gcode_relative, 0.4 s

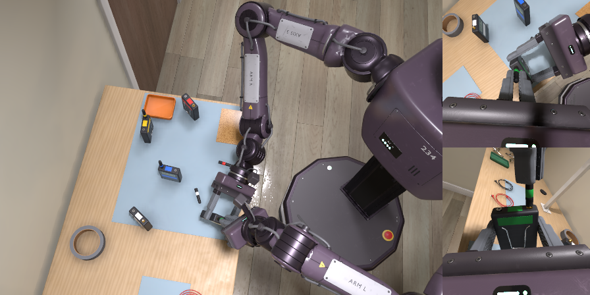R 543 -172 127, 85 44 -30, 53 -63 56, 64. L 539 -142 203, 20 -55 -81, -97 -3 -22, 8. Camera 686 40 1302, -22 -30 -93, -81 58 0

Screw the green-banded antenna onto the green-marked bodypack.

T1 G91 G1 X0.0 Y0.0 Z0.0 A0.0 B0.0 C0.0 S54.6
T2 G91 G1 X-0.1 Y-0.8 Z-0.2 A19.8 B-21.2 C-45.4 S5.7
